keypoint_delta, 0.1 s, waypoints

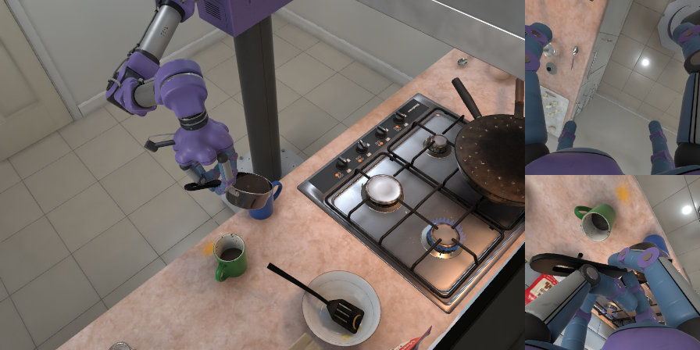R -166 814 606, 12 97 -20, 66 8 75, 0, tips 0 28 129, 10 -6 173, 0 38 187, -10 -5 174. L 385 641 1444, 13 95 -27, -95 3 -32, 195, tips 0 110 179, 110 0 179, 0 -110 179, -110 0 179. Camera 1061, -6 79 61, 100 8 0

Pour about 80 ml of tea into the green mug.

R501498501502500502502500502t500498502i489506493m500495499r509506494 L500500500
